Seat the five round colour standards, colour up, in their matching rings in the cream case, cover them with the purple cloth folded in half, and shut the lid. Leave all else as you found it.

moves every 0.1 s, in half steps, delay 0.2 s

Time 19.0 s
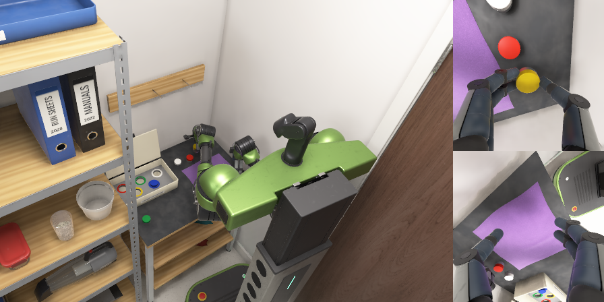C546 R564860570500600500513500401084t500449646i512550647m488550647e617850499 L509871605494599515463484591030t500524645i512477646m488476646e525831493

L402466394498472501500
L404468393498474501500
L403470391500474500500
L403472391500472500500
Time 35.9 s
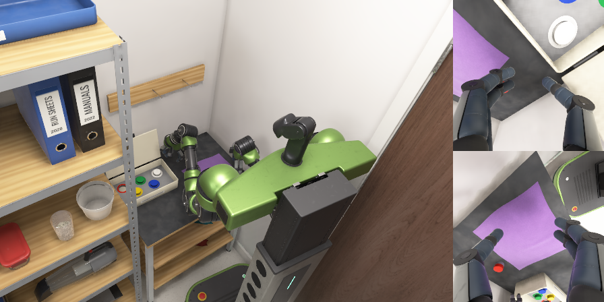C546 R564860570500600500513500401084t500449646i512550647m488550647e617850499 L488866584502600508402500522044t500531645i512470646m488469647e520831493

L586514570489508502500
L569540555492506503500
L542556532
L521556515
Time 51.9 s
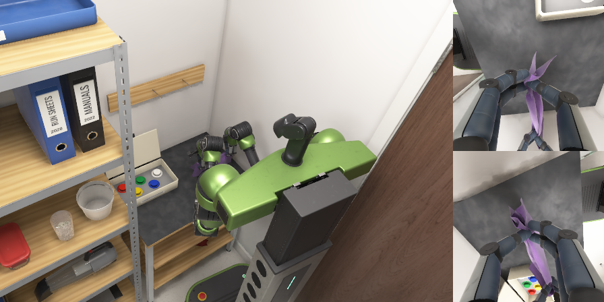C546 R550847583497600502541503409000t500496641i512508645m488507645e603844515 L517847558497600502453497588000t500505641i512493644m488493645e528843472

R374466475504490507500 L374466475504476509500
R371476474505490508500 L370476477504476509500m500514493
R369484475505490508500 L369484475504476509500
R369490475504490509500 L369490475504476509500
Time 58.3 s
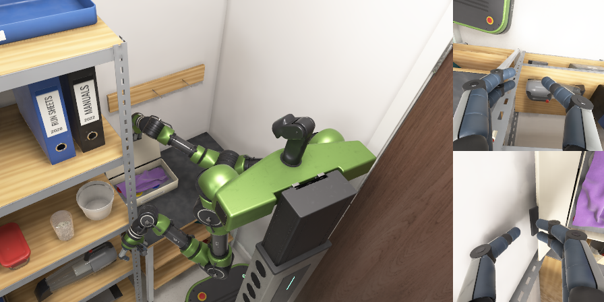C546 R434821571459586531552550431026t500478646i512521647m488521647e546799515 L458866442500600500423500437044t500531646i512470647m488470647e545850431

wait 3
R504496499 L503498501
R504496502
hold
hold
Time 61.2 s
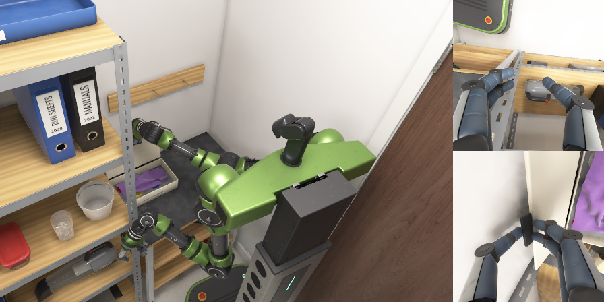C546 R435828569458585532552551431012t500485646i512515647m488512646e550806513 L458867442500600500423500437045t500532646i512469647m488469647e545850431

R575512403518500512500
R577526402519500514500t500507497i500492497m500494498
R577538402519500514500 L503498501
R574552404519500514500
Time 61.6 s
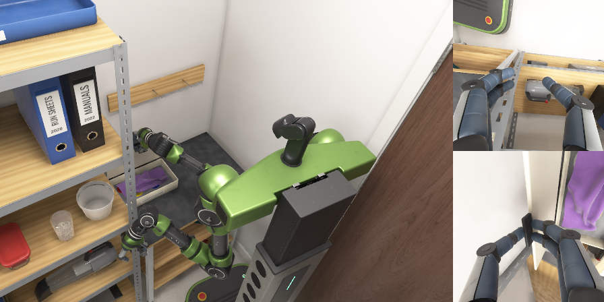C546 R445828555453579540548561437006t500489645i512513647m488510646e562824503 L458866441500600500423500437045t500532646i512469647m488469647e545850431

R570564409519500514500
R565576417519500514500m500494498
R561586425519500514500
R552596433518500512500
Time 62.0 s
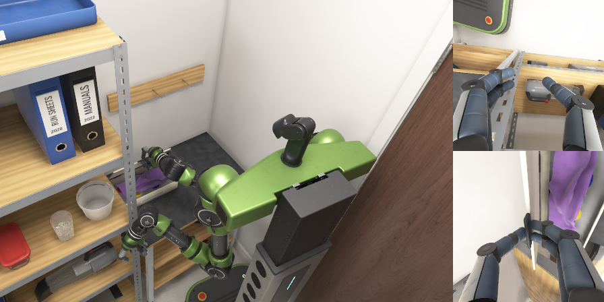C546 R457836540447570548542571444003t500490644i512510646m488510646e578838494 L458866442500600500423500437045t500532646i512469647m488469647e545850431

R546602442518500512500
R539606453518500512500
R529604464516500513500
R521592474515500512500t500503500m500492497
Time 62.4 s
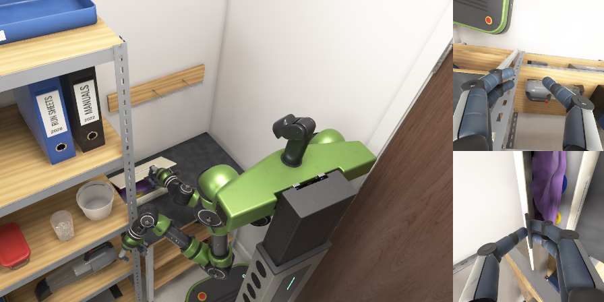C546 R465852529442560555537579451002t500491643i512510646m488510646e591844489 L458866442500600500423500437045t500532646i512469647m488469647e545850431

R515578483511500510500t500502500i500496498m500494497
R510558489509498506500t500501500i500499500m500498499
R507542493506498506500t500499500i500501500m500501500
R506524494t500498500i500502500m500502500
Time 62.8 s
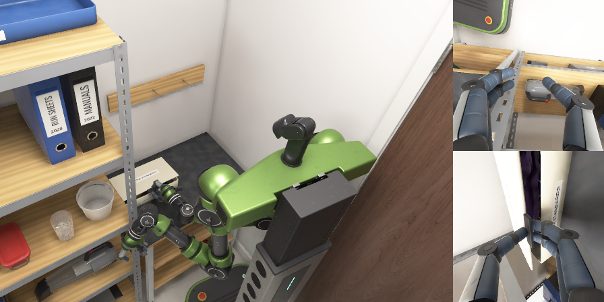C546 R468867525438552559531585458003t500491644i512510646m488511647e594845488 L458866442500600500423500437045t500532646i512469647m488469647e545850431

R509512492501500502500t500496499i500503499m500502499
R513502484t500496499i500504499m500503499
R520500475t500496500i500503500m500504499
R531494463t500491502i500509501m500509500
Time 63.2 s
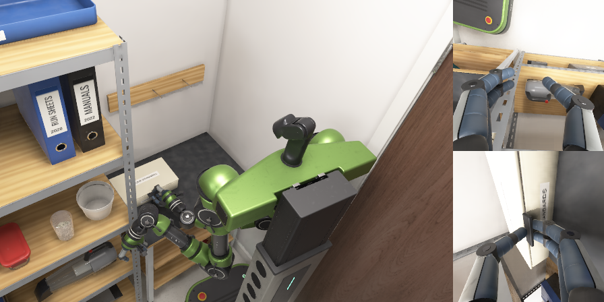C546 R469872524437549560530587460008t500488643i512513646m488514647e595846488 L458866442500600500423500437045t500532646i512469647m488469647e545850431

R539488451i500506501m500506500
R546476442t500486502i500513501m500512501
R547464441t500488501i500511500m500510500
R541458449
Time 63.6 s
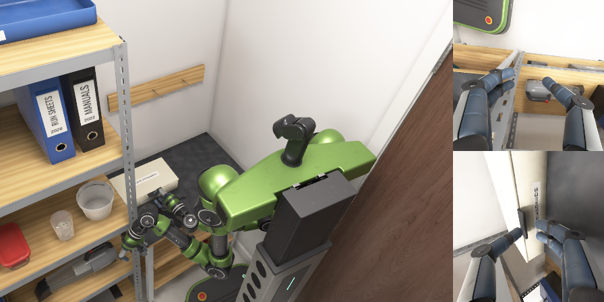C546 R474871518437550560530586460025t500479645i512520646m488521646e600847486 L458866442500600500423500437045t500532646i512469647m488469647e545850431

R531458460
R520470475
hold
hold
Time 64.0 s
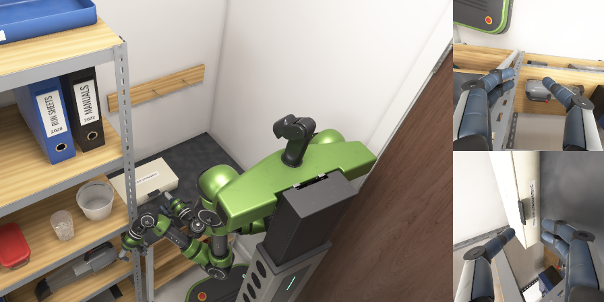C546 R480864509437550560530587460044t500469646i512530646m488530646e605849485 L458866442500600500423500437045t500532646i512469647m488469647e545850431

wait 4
R500500500
hold
hold
hold
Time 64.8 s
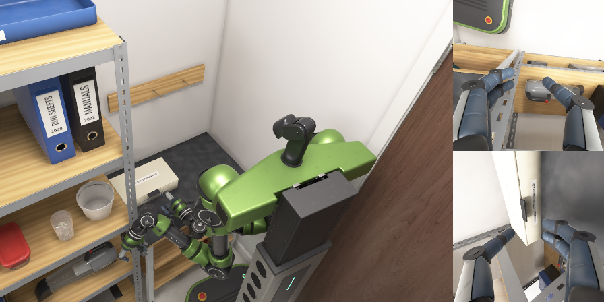C546 R480863509437550560530587460045t500469646i512531646m488530646e605849485 L458866442500600500423500437045t500532646i512469647m488469647e545850431

hold
hold
hold
hold
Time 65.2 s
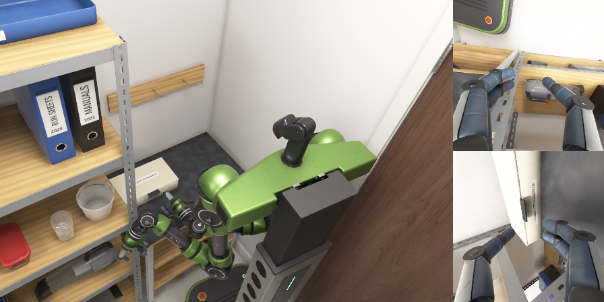C546 R480863509437550560530587460045t500469646i512531646m488530646e605849485 L458866442500600500423500437045t500532646i512469647m488469647e545850431

hold
hold
hold
hold
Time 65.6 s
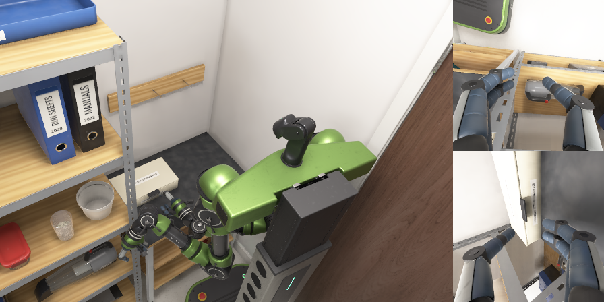C546 R480863509437550560530587460045t500469646i512531646m488530646e605849485 L458866442500600500423500437045t500532646i512469647m488469647e545850431

done
